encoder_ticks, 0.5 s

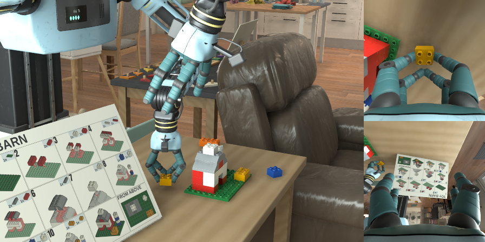R joints 106 24 -116 51 120 -107 108, 531 -236 380, -39 -4 -92, 10 -99 0, 112, tips 19 -66 131, 19 66 131, -19 66 131, -19 -66 131. L joints 40 41 -94 111 39 -73 110, 280 120 32, 0 1 -100, -87 -50 0, 25, tips 19 20 129, 19 -20 130, -19 -5 126, -19 5 126. Torso joints 794. Base. Camera 1029 -1032 626, -50 81 -30, 85 52 1
3253,2319,731,2633,3419,836,3275,112,19,-66,131,19,66,131,-19,66,131,-19,-66,131,2500,2515,974,3313,2487,1223,3300,25,19,20,129,19,-20,130,-19,-5,126,-19,5,126,794,0,0,2048

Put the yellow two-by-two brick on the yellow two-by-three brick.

3253,2318,731,2632,3419,835,3275,112,19,-66,131,19,66,131,-19,66,131,-19,-66,131,2642,2658,1058,3510,2673,1104,3178,9,19,-2,120,19,16,111,-19,14,114,-19,-15,114,793,0,0,2048
